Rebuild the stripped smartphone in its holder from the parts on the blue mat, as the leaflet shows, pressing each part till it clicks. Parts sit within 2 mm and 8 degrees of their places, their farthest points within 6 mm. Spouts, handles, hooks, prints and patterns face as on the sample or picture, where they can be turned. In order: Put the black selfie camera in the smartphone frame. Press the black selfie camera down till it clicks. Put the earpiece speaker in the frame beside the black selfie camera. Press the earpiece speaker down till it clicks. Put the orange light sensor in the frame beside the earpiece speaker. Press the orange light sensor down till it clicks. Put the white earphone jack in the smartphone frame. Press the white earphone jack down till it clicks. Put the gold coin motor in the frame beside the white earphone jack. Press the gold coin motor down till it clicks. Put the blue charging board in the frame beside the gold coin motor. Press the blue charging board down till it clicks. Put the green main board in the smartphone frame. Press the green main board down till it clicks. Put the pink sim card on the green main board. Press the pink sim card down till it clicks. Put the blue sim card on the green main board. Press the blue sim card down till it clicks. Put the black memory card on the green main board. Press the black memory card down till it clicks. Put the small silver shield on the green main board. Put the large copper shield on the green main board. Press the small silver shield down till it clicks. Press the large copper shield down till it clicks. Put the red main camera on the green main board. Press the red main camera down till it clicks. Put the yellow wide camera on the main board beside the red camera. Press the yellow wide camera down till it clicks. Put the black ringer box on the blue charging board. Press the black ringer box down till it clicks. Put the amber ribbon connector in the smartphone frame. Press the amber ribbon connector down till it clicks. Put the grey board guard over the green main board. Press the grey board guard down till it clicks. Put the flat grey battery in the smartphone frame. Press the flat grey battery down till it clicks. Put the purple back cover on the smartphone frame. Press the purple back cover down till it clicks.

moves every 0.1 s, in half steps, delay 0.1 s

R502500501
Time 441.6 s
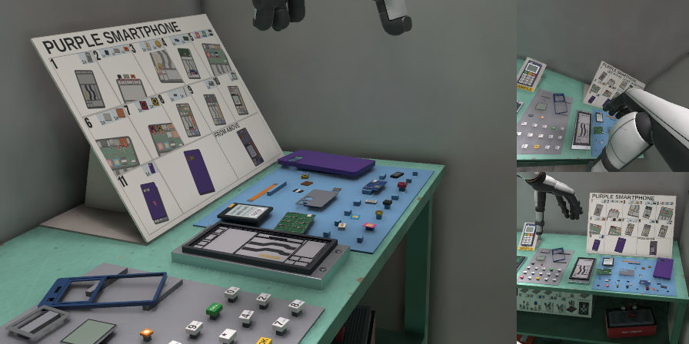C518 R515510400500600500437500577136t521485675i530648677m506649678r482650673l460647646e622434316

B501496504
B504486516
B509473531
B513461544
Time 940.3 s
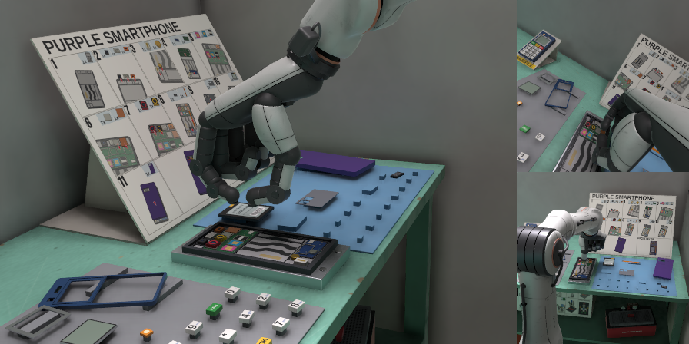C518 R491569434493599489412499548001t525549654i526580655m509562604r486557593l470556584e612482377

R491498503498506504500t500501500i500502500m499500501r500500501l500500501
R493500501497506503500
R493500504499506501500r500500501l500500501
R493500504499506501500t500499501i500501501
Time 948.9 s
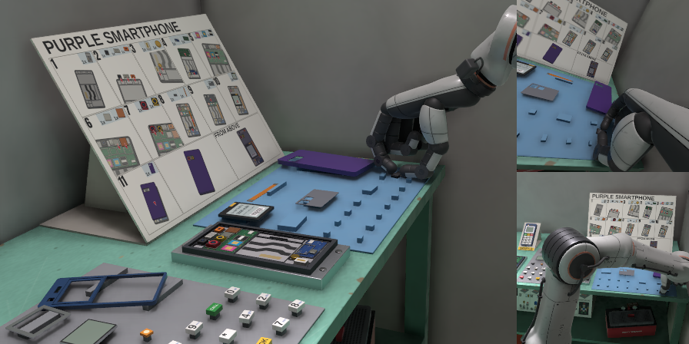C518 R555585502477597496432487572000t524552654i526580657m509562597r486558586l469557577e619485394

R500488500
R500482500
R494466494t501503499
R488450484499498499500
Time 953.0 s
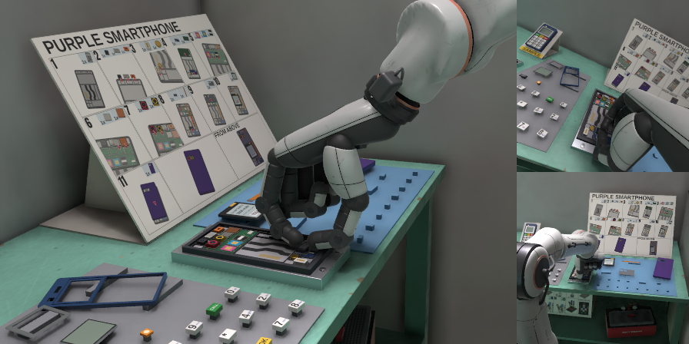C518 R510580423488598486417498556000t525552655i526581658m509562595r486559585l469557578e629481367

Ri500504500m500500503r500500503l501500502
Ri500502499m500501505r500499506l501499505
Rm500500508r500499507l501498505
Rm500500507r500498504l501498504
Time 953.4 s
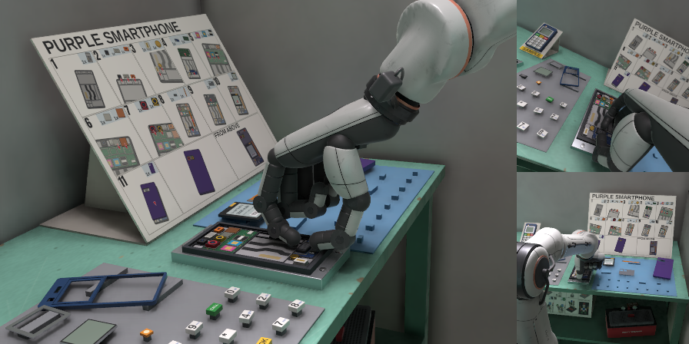C518 R510580423488598486417498556002t525550655i526584657m509562598r486558588l469557579e629481367

Rm499500503r500500503l500500502
Rm499500502r500500502l500500502
hold
Rm500500502
hold
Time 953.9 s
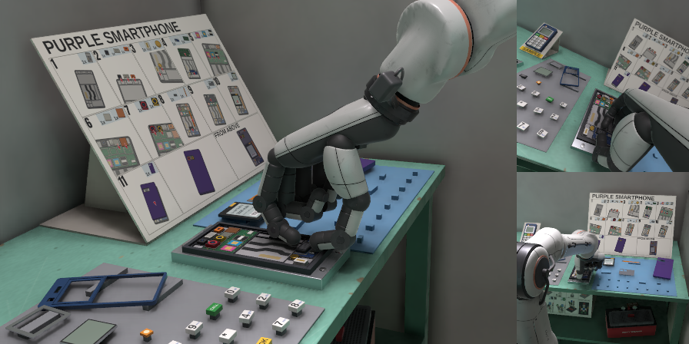C518 R510580423488598486417498556003t525549655i526584657m509562605r486557594l469555584e629481367

R501494499
R503486500t500503500i500497500
R505476509500498500500t500505500i500495500
R510474516i500495500
R511482517t499504500i500495500
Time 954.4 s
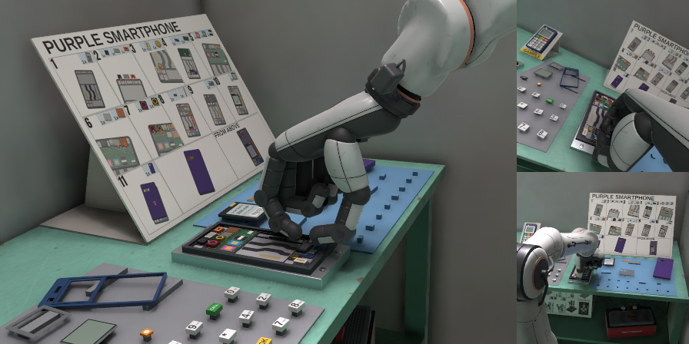C518 R511577424488598486417498555000t525553655i526581657m509562605r486557594l469555584e630481366

R511494514t499503500i500495500
R507500507t500503500i501495500
Rt500504500i500495500
Rt501500500i500499499
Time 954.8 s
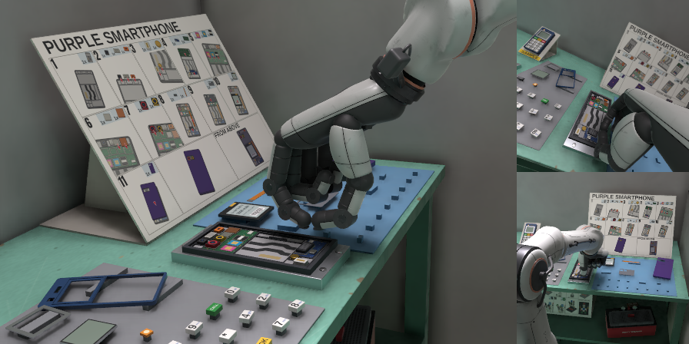C518 R512576427488598486417498555000t524556655i526577657m509562605r486557594l469555584e631481366

Rt501505497i501494496m500500499r500500499l501500499
Rt501508496i502491495m500499495r500500496l501501496
Rt502514493i503485492
Rt501510496i502490495m500500495r500500496l501501496
Rt500505497i501495497m500500495r500500496l501501496
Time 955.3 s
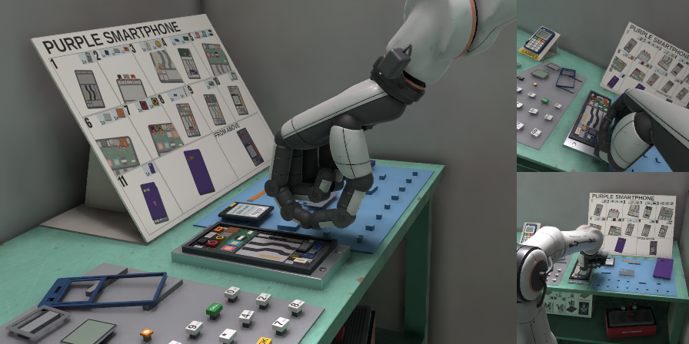C518 R512576427488598486417498555000t525558654i527574656m509561601r486557591l470556581e631481366

R500500500t500500499i500500499r500500496
R496502493m500500496r500501496l500501497
R492504486m500501496r500501497l500501497
R490512484m500501498r499502498l500500499
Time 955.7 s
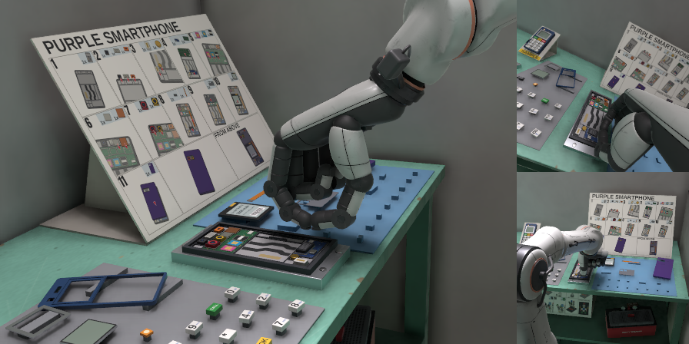C518 R512576426488598486416498555000t524557654i527575656m509561596r486558586l470557577e630481366

R492518486t500501500m500501500r499501500l500500501
R496514493m500500502
R499506499m500500502r500500501
R500506500l501499501
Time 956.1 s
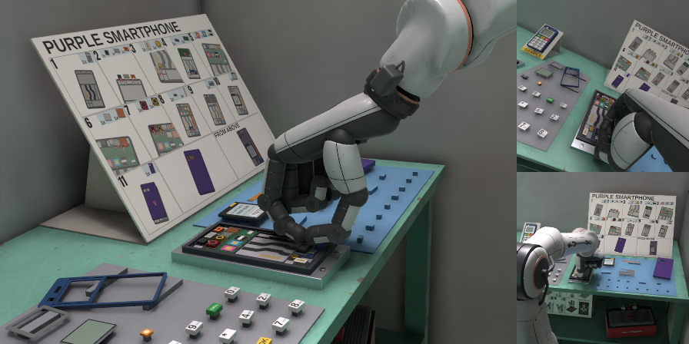C518 R510579423489598486416498555000t524557654i527575656m509562595r486559585l469558577e630481367

R501508499m500500501
R503510500
R503516500t501504498i501495498m500500501r500500501
R503526500t502512494i503487493
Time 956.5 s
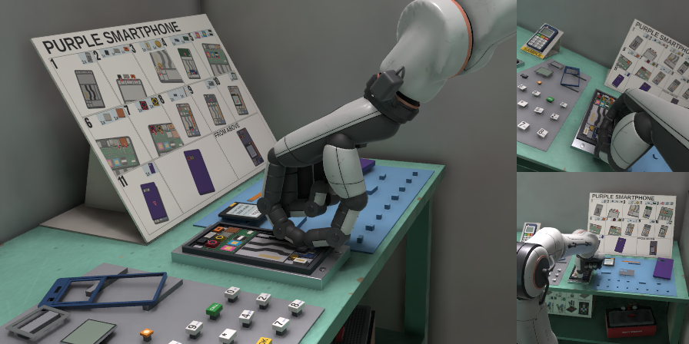C518 R510580423488598486417498555000t524557653i527575656m509562596r486559585l470557577e629481367

R501532499t503519490i504481489m500501498r500501498l500501499
R503532497t502520491m500500496r500501496l500501497
Rm500500496
Ri503482491m500500496r499501496l500501497
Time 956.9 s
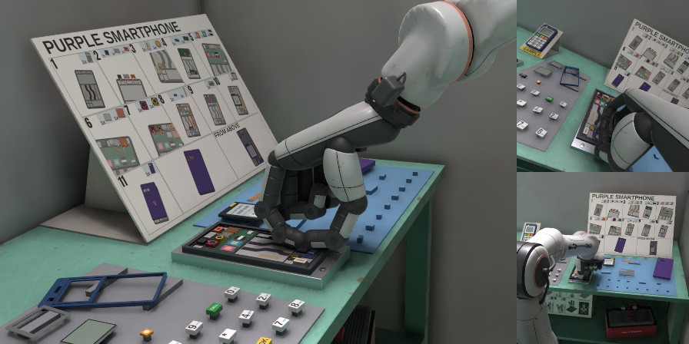C518 R510581423487598486417497555000t523559651i527572653m509563594r486559583l469558576e629481367

Rm500501497l500501498
R504526499m500501497r499501497l500501498
R504510499m500501498r500501498
R504486502i504482490
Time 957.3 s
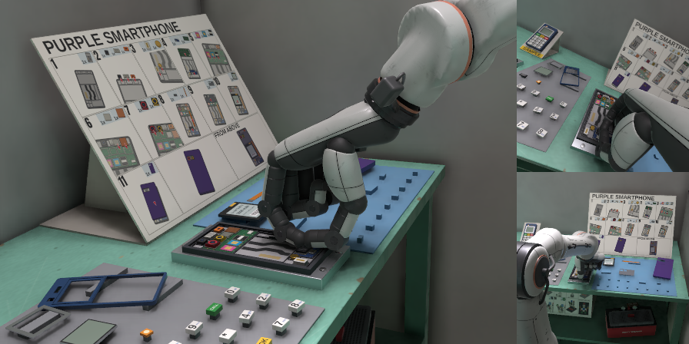C518 R510581423488598486417497555000t523559652i527572654m509563590r485560580l469559573e629481367

R504454516500504497500
R501426535502508496500
R500438561503510494500i504481488
R500462583504514490500
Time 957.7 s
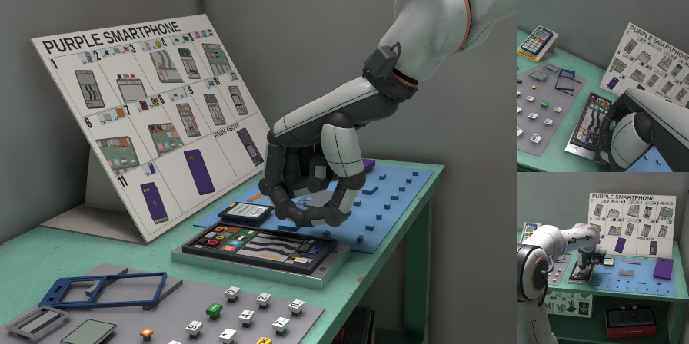C518 R510573427489599487418499558000t523559653i527573656m509564589r486561579l469559572e630481366

R501482593504516490500
R502492595506516492500
R501496596507516490500
R499498595509516489500t504515492i503485491m500501497r500501497l500501498
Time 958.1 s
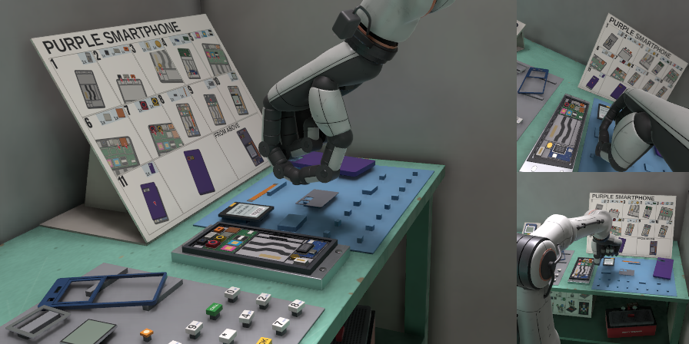C518 R511567446494599490425502566000t523559653i527573656m509564589r486561579l469559572e622481372

R501502593509516492500t503510494i502490493m500501496l500501497
R501508585507514493500t503505497i502494496r500501497
R501514568507510493500t501500499i501499499m500501497r500501497l500501498
R500520550507506496500t501498500i500502500m500500501r499502500l500501500
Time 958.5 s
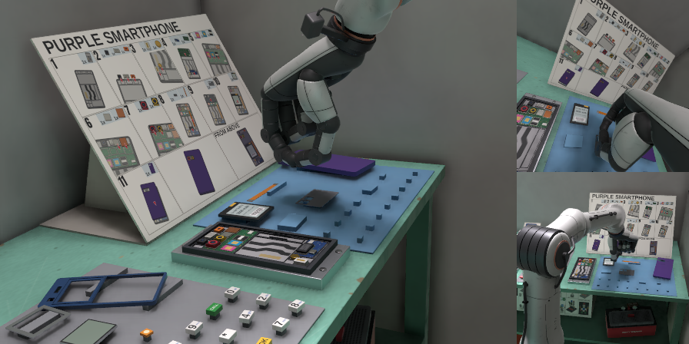C518 R511568468501600495434505575000t524558653i528573656m509565585r486561576l468560570e611483383

R501522530t500498500m500499505r500500504l501499504
R503518511503502500500m500498508r500498506l502497506
R501508501t501503499i501497499m500498508r500497507l502497506
Rt502511495i502489494m500499506l501498504
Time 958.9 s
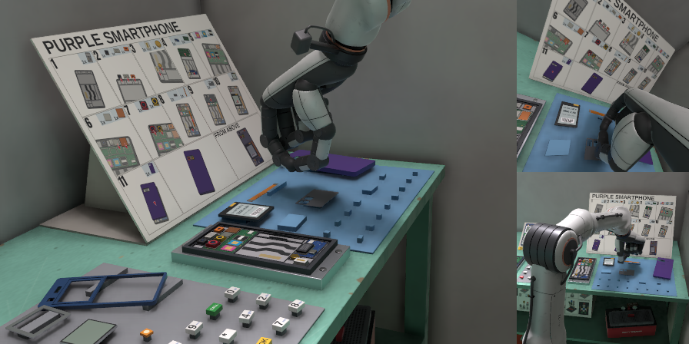C518 R511573474502600497436504577000t524556653i527575656m509564591r486560581l469559574e608484385

Rt504519490i504483489m500500501r500500501l501500501
Rt503514492i503487491m500500496r500501496l500501497
Rt502508495i502492495r500501496
Rt501503498i502497498m500501496r500501496l500501497
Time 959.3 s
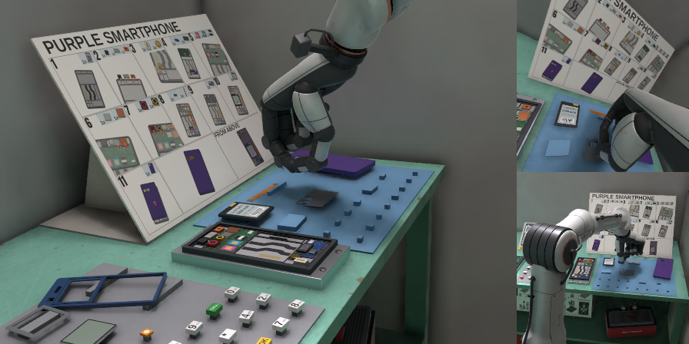C518 R511573474502600497436504577000t524559652i527573655m509563593r486560583l469558575e609484385

Rt501498500i501502500m500501496r500501497l500501497
Rt500495501i499505501l500501498
Ri499504502m500501500r499501500l500501500
Rt500484513i497516514m500499505r500499502l501499502
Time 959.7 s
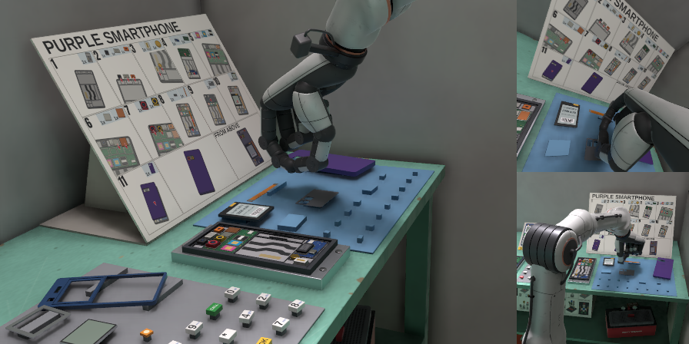C518 R511573474502600497436504577000t524555652i528576655m509564587r486561578l468560571e609484385

Rt500460525i494548525m500499508r500497509l501497507
Rt495435520i495568516m500497512r500497513l501498508
Rt496445508i498552504m499500509r500498511l501497510
Rt499470499i500523497m499500509
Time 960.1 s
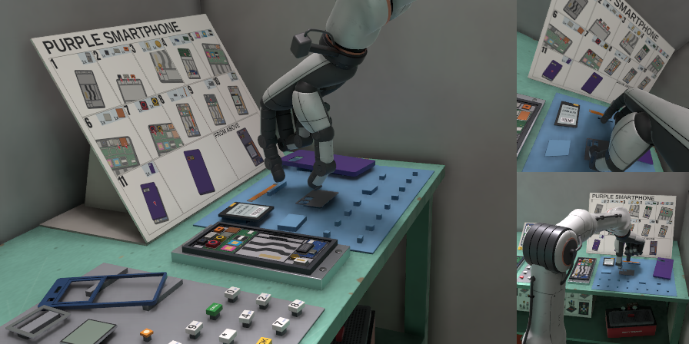C518 R511573474502600497436504577074t521503678i522635679m509562598r486558589l469557579e609484385

Rt501491498i500506498m500500506r500500503l501498504
Rt501496499i499503499r500500502l501500502
hold
Rt500498500i500504499
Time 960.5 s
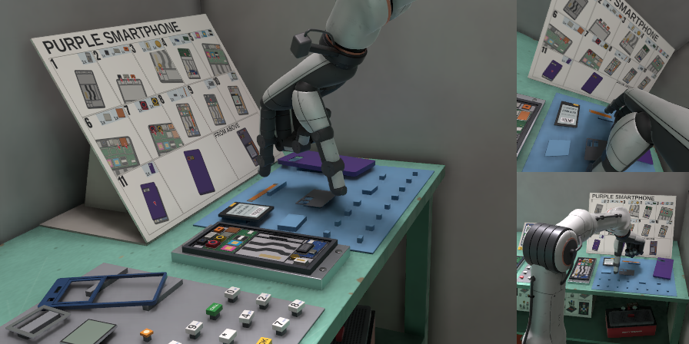C518 R511573474502600497436504577098t521484675i522646677m509562605r486557594l470555584e609484385

hold
R501506499
R500520497t500502501
R499530496
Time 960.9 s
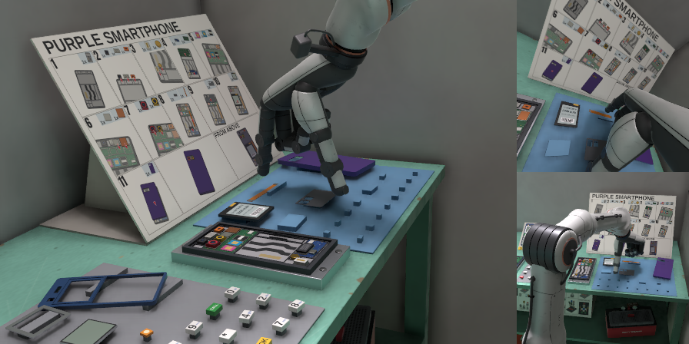C518 R511574474502600497436504577101t521483675i522649676m509562605r486557594l470555584e608484386

R499526499
R500518500
R501510499
R501506499
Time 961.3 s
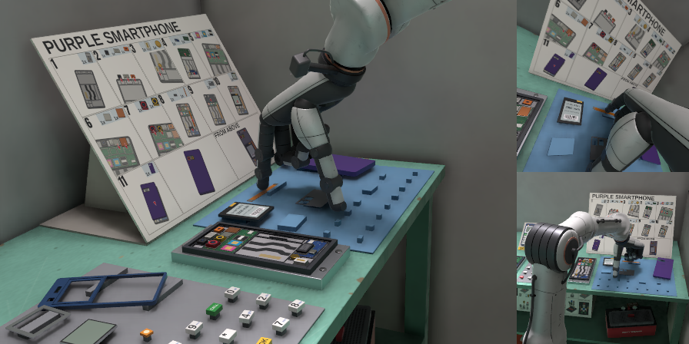C518 R510579474502600497436504577099t521485675i522649676m509562605r486557594l470555585e607485386

Ri499499500
hold
hold
hold
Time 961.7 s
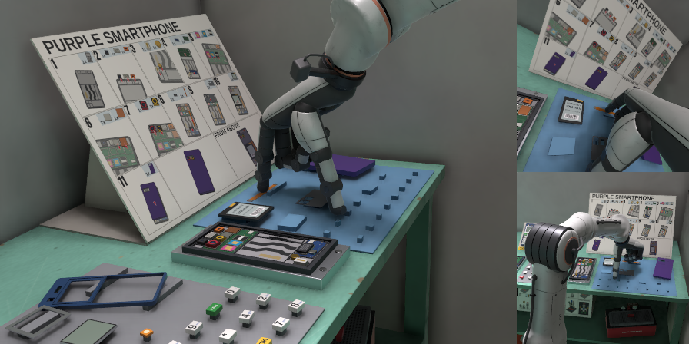C518 R510580474502600497436503577099t521485675i521649676m509562605r486557594l470555585e607485386

Ri500498501
hold
hold
hold
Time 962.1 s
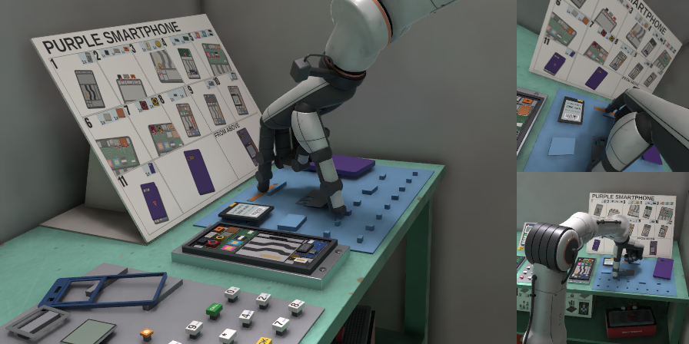C518 R510580474502600498436503577099t521485675i521648676m509562605r486557594l470555585e607485386

R501502499
hold
Ri500499500
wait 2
Ri501502499
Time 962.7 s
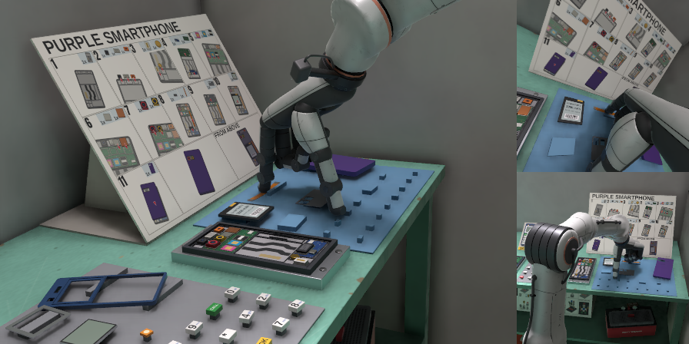C518 R510580474502600498436503577097t521485675i521644678m509562605r486557594l470555585e607484386

Ri501505499
Ri501506498
R497502494i500506498
R492500488i500503499
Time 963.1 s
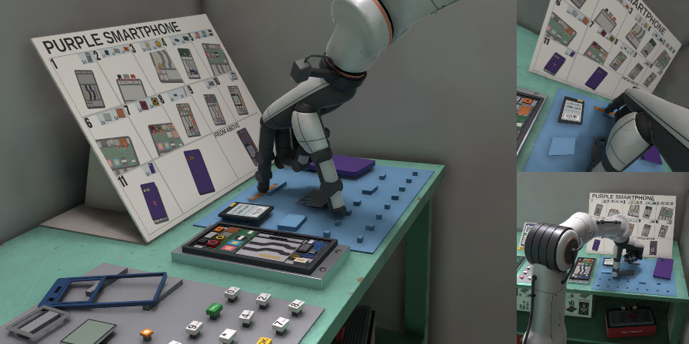C518 R510580473502600498436503577100t521485675i522650676m509562605r486557594l470555585e607485386

R489500486
R486498486
R485498484i500498500
R488498484i500498501
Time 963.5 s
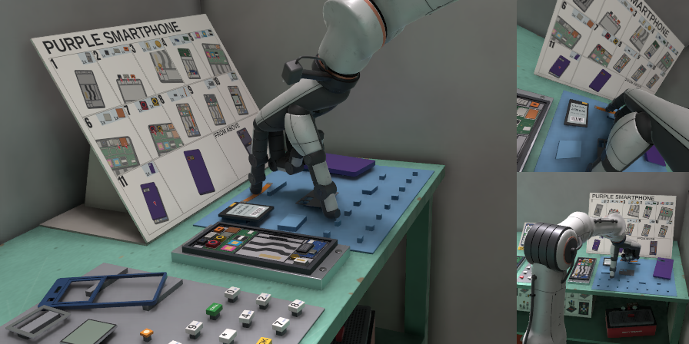C518 R507580471502600498436503577101t521485675i521651675m509562605r486557594l470555585e607485386

R492498488
R495498491i501497501
R496496496i501497501
R499488499
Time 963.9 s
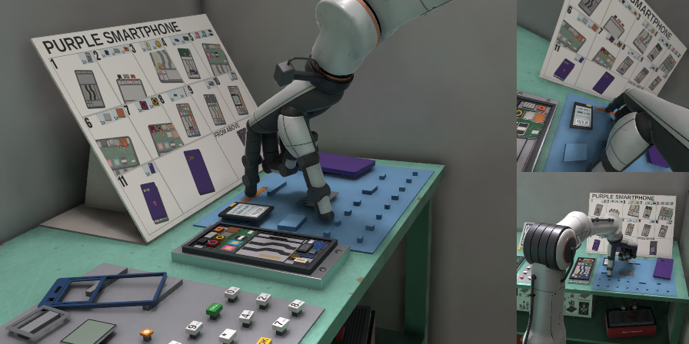C518 R505580468502600498436503577099t521485675i522648676m509562605r486557594l470555585e606485385

R501476499i500498501
R501468499i499501500
R501472499
R501480499
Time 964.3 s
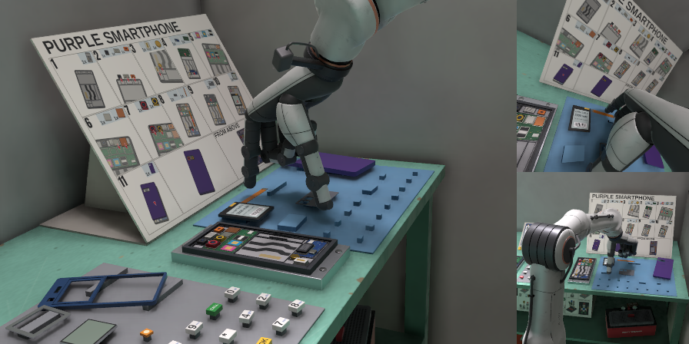C518 R505575468502600497436503577099t521485675i522648676m509562605r486557594l470555585e607484385

hold
hold
Rt500503501i500499500
Ri500497501
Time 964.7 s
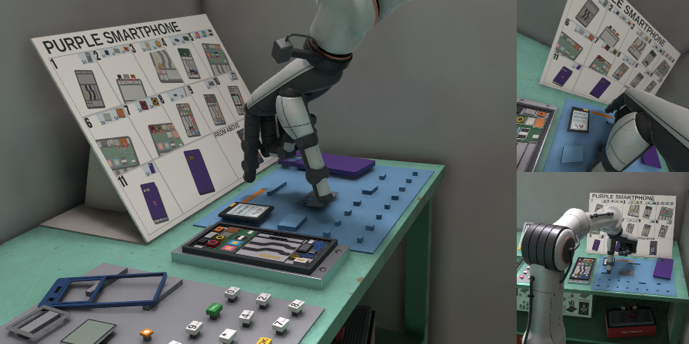C518 R505573468502600497436504577098t521485675i521647677m509562605r486557594l470555585e607484384

Rt500503501
hold
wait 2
R498496504t500503500i500497500
R497496508t500509500i500492500
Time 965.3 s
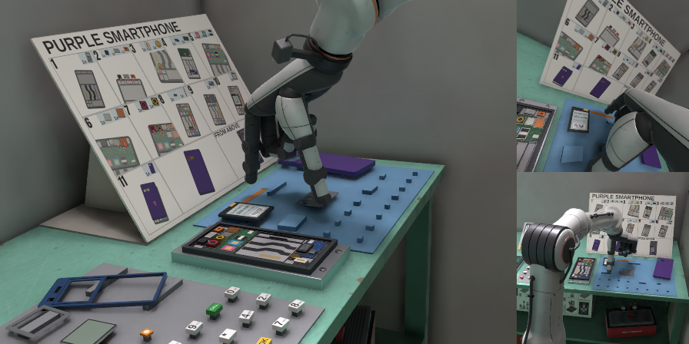C518 R505573468502600497436504577094t521488676i521644678m509562605r486557594l470555585e607484384

R497498508499498501500t500512500i500490500
R496498510498496504500t500511500i500492499
R494496511498496504500t500512500i500491499
R496496510499496501500t500512500i500489500
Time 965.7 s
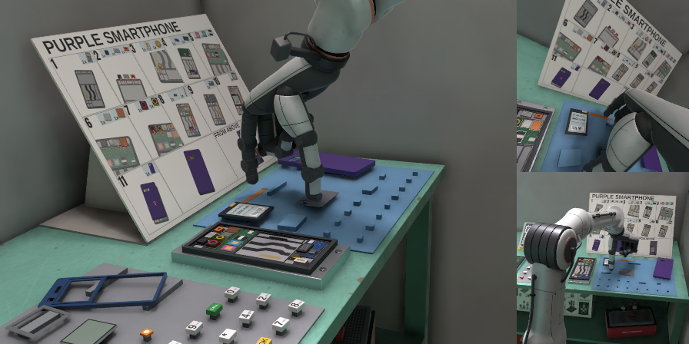C518 R504573470501600496435503576076t522500677i521633678m509562605r486557594l470555585e606485386

R496498510499496501500t500512500i500488500
R496498510498496504500t500511500i500487500
R496498510498496504500t500509499i500488495
R496498510498496504500t500509494i500488487
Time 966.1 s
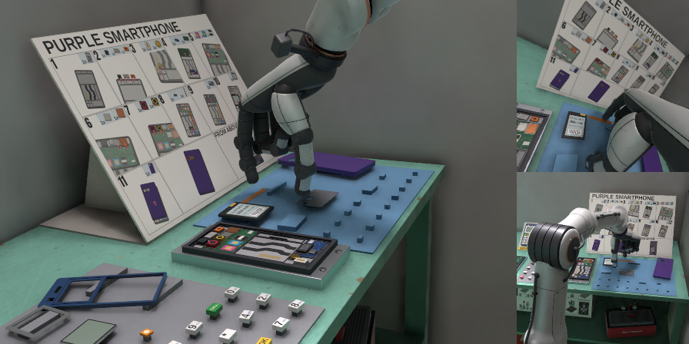C518 R502573472500600495432503573054t521514677i521618678m509562605r486557594l470555585e605486388

R496498510498496504500t500509488i502488480
R496498510498496504500t500508485i502490484
R496498510498496504500t500504491i502490492
R494500508497496503500t501505489i501490498
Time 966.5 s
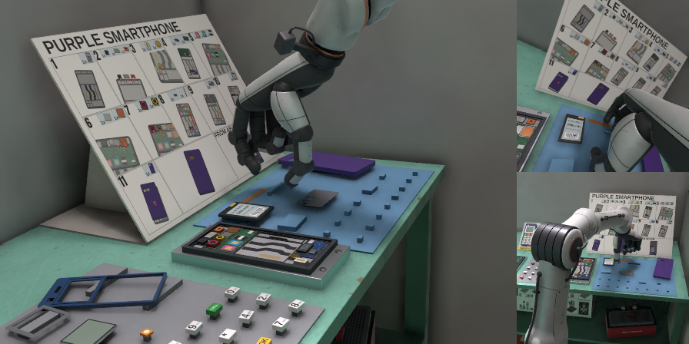C518 R501573475497600494430503571033t522527665i523601658m509562605r486557594l470555585e604486390

R494498508498496504500t502510493i501489500
R496498510498496504500t502511494i501489500
R496498510498496504500t502509498i501495500
R494500511498496504500t501506499i501496499
